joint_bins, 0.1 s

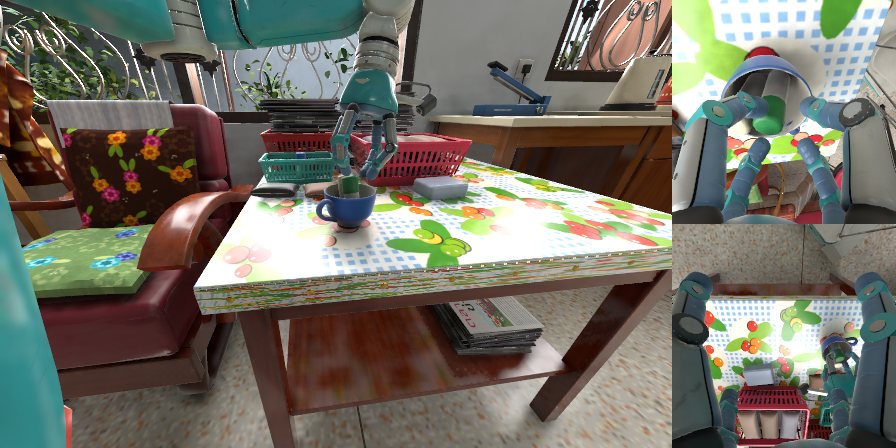R joints 135 34 -77 82 124 -98 -11, 419 5 328, 0 0 -100, 0 100 0, 126, tips 0 -73 123, 72 0 123, 0 72 123, -72 0 123. L joints 85 63 -63 105 102 -101 151, 450 243 100, -23 3 -97, -2 -100 -3, 38, tips 0 26 124, 25 0 123, 0 -26 123, -25 0 123. Torso joints 182. Camera 154 56 177, 71 55 -45, 61 -79 0

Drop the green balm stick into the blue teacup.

126 128 127 130 127 130 128 255 128 128 128 128 128 128 128 128 128 128 128 128 133 129 123 126 132 130 126 108 128 134 128 135 128 128 128 122 128 121 128 128 132
